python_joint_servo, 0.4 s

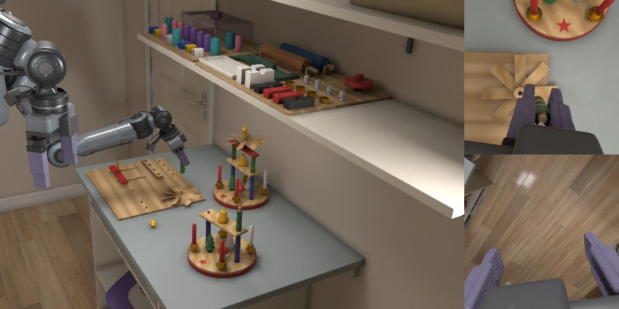R joints 141 -7 133 76 73 57 -148, 540 -374 582, 0 0 -100, 0 -100 0, 94. L joints 12 8 33 95 4 -83 -3, 498 562 180, 36 25 -90, 56 -83 -1, 17. Torso joints 688. Base. Camera 1068 -1207 1043, -19 89 -41, 97 23 4
right.servo_j([2.467, -0.128, 2.315, 1.334, 1.279, 0.989, -2.575])
right.gripper.move(0.094)
left.servo_j([0.203, 0.142, 0.571, 1.655, 0.063, -1.448, -0.061])
left.gripper.move(0.017)
torso.move(0.688)
base.move(0.000, 0.000, 0.000)

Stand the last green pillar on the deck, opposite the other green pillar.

left.servo_j([0.255, 0.113, 0.407, 1.672, 0.034, -1.496, -0.063])
left.gripper.move(0.013)
